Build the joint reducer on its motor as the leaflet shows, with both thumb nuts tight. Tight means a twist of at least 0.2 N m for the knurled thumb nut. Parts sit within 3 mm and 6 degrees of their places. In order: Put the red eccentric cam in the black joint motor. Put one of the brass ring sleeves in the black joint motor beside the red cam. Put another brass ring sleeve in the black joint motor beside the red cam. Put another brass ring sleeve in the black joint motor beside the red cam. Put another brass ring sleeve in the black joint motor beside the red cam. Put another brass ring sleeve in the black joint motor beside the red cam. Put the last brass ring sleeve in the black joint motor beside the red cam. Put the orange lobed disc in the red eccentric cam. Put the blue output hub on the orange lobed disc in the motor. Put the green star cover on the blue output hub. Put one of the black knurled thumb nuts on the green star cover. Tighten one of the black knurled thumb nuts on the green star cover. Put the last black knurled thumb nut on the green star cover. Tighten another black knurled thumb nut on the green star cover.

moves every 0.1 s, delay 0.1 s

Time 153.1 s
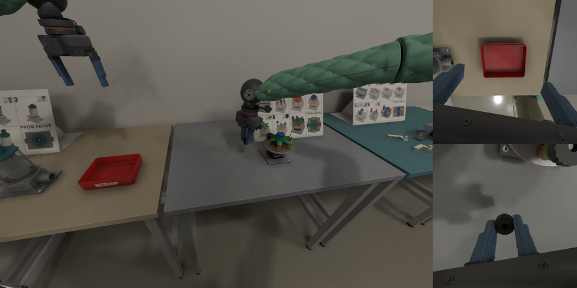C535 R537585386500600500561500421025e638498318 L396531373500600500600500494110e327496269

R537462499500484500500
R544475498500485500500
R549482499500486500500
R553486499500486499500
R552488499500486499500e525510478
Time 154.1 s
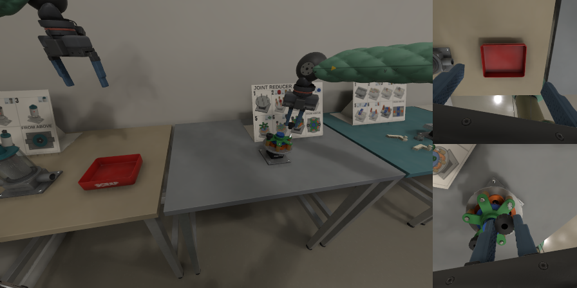C535 R581575387500600500592500460025e666507294 L396531373499600500600501494110e326497269

R504510499500496500500
R501505498
hold
hold
hold
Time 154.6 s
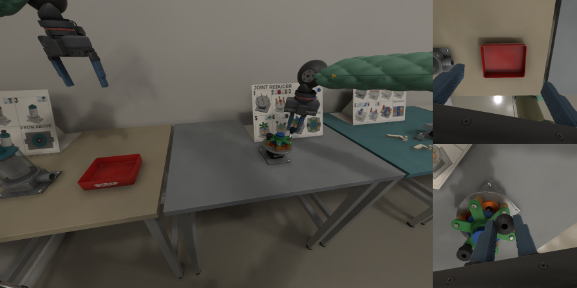C535 R582579386500600500593500463025e667509293 L396531373500600500600500494110e326497269

hold
R500501499
R499502499501500500500
R499503499
R500504499
R501504499
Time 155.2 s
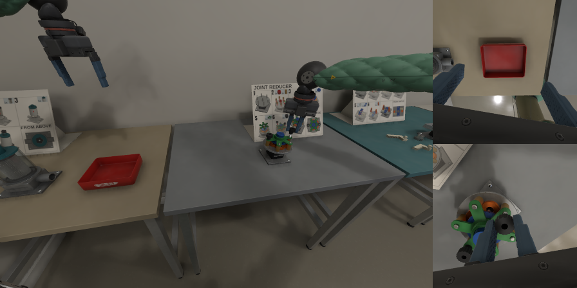C535 R582580386500600500593500463025e667509294 L396531373500600500600501494110e326497269

R501506499
R501507499
R501508499
hold
hold
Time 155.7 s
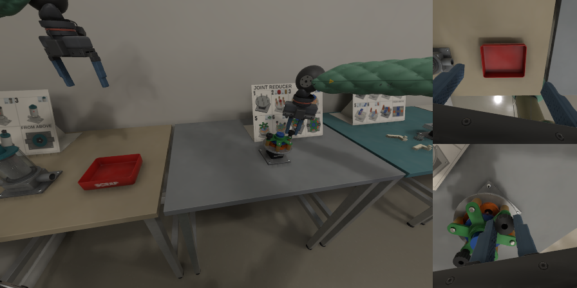C535 R582583386500600500593500463025e667510294 L396531373499600500600501494110e326496269

hold
hold
R500500500500522500500e494495505
R500501500500544500500
R500501500501550500500e493490503
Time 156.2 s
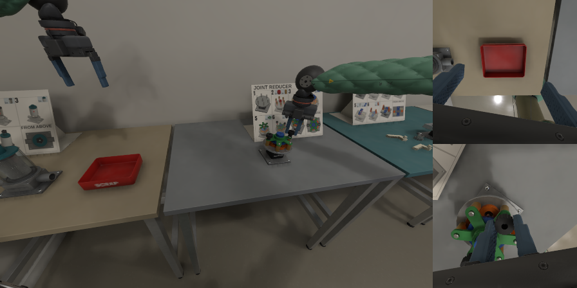C535 R582582387500600500576500436025e666508294 L396531373499600500600501494110e326496270

R501501499501552500500
R501501499500553500500e492488503
R501501499500548500510
R501501499501530500500
R501501499500511500500
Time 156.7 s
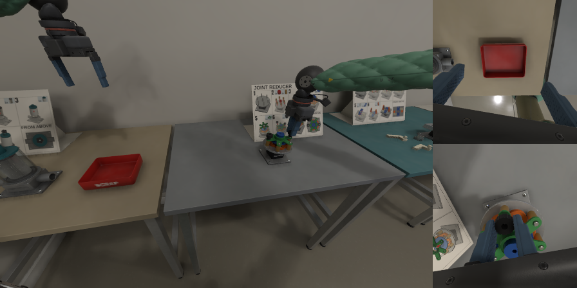C535 R582583387500600500503500400026e664502293 L396531373500600500600500494110e326496270

hold
R500498498501496500500
R500497498501477500500
R501498498500457500500e502512506
R502499499500448500500
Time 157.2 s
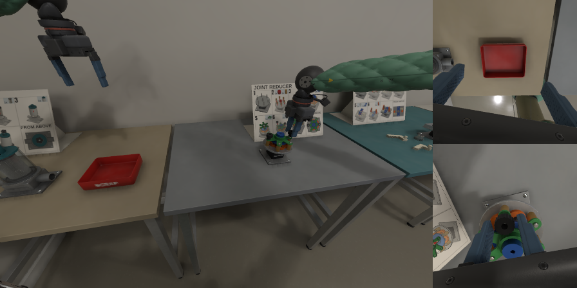C535 R582583386500600500535500406035e665504293 L396530373500600500600500494110e326496269

R501498499500447500500e502514507
R501499499500447500500
R500499499500447500500e501513507
R500499499500447500500
R501498499500447500500
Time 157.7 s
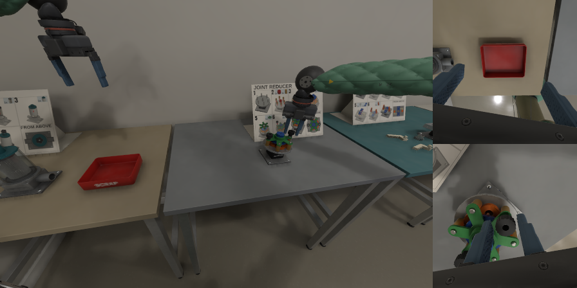C535 R582583387500600500598500481035e668511294 L396530373500600500600501494110e326496269

R501499498500446500500e501512506
R501499498500447500500
R501499499500446500500e500511506
R501499499500448500500
R500498499500447500500
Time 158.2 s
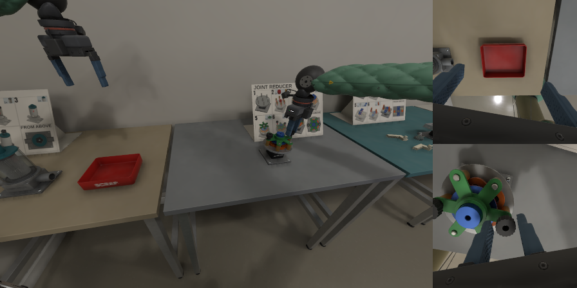C535 R582582386500600500559500581035e669517295 L396530373500600500600500494110e326496269

R500499499500446500500e500510506
R501499499500447500500
R501498499500447500500
R501499498500447500500e499510506
R501499499500446500500
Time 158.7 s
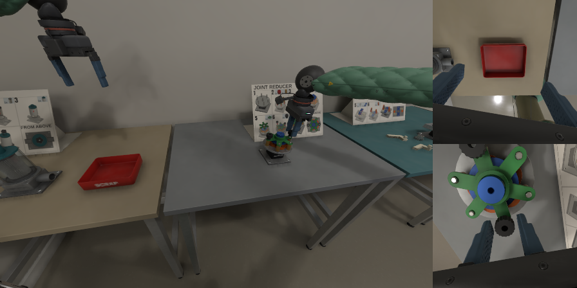C535 R582582386500600500471500596035e671522296 L396531373499600500600501494110e326496269

R500499499500447500500e499509506
R500499499500446500500
R501498499500446500500e498508506
R501499499500446500500
R501498499500446500500
